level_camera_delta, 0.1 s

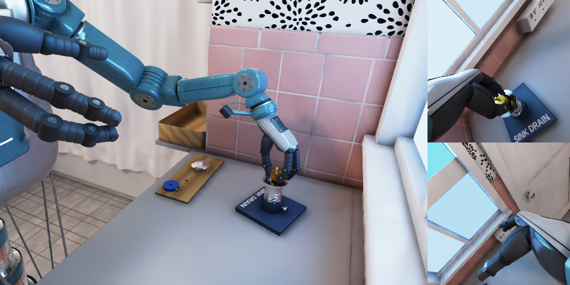R -109 73 282, 84 33 44, 32 34 -88, 96, tips 15 -12 123, 21 106 124, 4 106 125. L 157 360 592, 0 100 1, -74 -1 67, 17, tips 16 -31 124, 24 -62 125, 6 -63 124. Base. Camera 469, 1 43 90, 100 -3 0

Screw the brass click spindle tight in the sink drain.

R500500500 L501500500500554500486t500486496i499506498m500503499 B500500500
